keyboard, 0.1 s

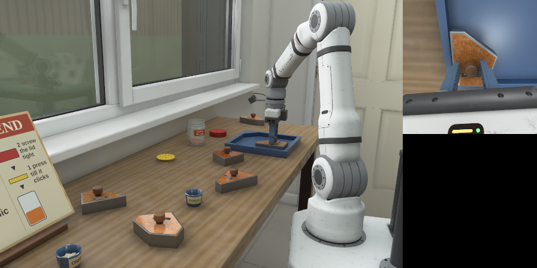R 267 364 1336, 0 100 0, 37 0 93, 35. Base. Camera 415, 0 25 97, 100 -1 0

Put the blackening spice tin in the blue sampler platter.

> x23
